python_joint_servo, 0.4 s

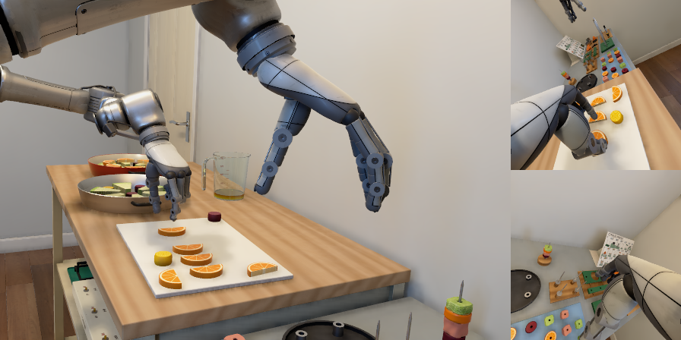R joints -5 95 25 89 -110 83 -139, 502 -663 272, 0 0 -100, 71 -71 0, 104, tips 9 -10 133, 25 112 135, 7 113 135, -11 113 131. L joints 76 27 -75 117 57 -61 38, 499 -160 106, 0 1 -100, -32 95 1, 25, tips 14 -22 134, 16 -80 135, 7 -47 80, -11 -44 71. Torso joints 715. Base. Camera 187 -1065 385, 49 85 -19, 87 -49 7
right.servo_j([-0.080, 1.653, 0.437, 1.550, -1.928, 1.446, -2.419])
right.gripper.move(0.104)
right.move_thumb(0.009, -0.010, 0.133)
right.move_index(0.025, 0.112, 0.135)
right.move_middle(0.007, 0.113, 0.135)
right.move_ring(-0.011, 0.113, 0.131)
left.servo_j([1.328, 0.466, -1.302, 2.038, 1.001, -1.060, 0.661])
left.gripper.move(0.025)
left.move_thumb(0.014, -0.022, 0.134)
left.move_index(0.016, -0.080, 0.135)
left.move_middle(0.007, -0.047, 0.080)
left.move_ring(-0.011, -0.044, 0.071)
torso.move(0.715)
base.move(0.000, 0.000, 0.000)

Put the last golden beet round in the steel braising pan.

right.servo_j([-0.078, 1.656, 0.437, 1.551, -1.927, 1.449, -2.418])
left.servo_j([1.328, 0.334, -1.342, 1.949, 0.929, -1.052, 0.701])
left.gripper.move(0.026)
left.move_thumb(0.013, -0.022, 0.134)
left.move_middle(0.007, -0.047, 0.079)
torso.move(0.714)
